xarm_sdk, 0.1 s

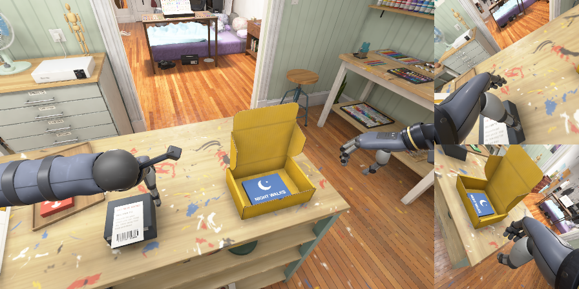R 527 -412 147, 3 4 -100, 64 76 6, 40, tips 15 19 124, 21 74 125, 4 75 125, -13 75 122, -28 77 109. L 482 166 130, 4 -13 -99, -93 -36 1, 96, tips 15 10 124, 21 -103 125, 4 -105 125, -13 -105 121, -28 -103 103. Base. Head -1 42. Camera 134 -1 592, 74 -1 -67, -2 -100 0
right.set_servo_cartesian([526.7, -412.3, 147.5, 176.8, -0.2, 140.0])
right.set_gripper_position(357)
right.move_thumb(14.9, 19.0, 124.0)
right.move_index(21.4, 74.0, 125.3)
right.move_middle(4.2, 74.6, 125.2)
right.move_ring(-12.7, 75.2, 121.9)
right.move_little(-27.7, 76.5, 109.1)
left.set_servo_cartesian([482.3, 166.3, 129.7, 179.6, -7.8, -69.1])
left.set_gripper_position(850)
left.move_thumb(14.8, 9.5, 123.8)
left.move_index(21.4, -103.1, 124.9)
left.move_middle(3.9, -104.8, 125.1)
left.move_ring(-12.7, -104.8, 121.5)
left.move_little(-28.2, -103.2, 102.9)
base.move(0.0, 0.0, 0.0)
head.move(-1.1, 41.9)

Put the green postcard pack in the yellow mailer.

right.set_servo_cartesian([526.7, -412.8, 147.2, 176.8, -0.1, 140.0])
right.set_gripper_position(358)
right.move_thumb(15.0, 18.8, 124.0)
right.move_little(-27.6, 76.4, 109.0)
left.set_servo_cartesian([499.1, 218.2, 127.9, 179.6, -6.7, -67.3])
left.move_thumb(14.8, 10.0, 123.8)
left.move_index(21.2, -103.5, 124.9)
left.move_middle(3.9, -103.3, 125.3)
left.move_ring(-12.7, -103.8, 121.5)
left.move_little(-28.2, -102.8, 103.3)
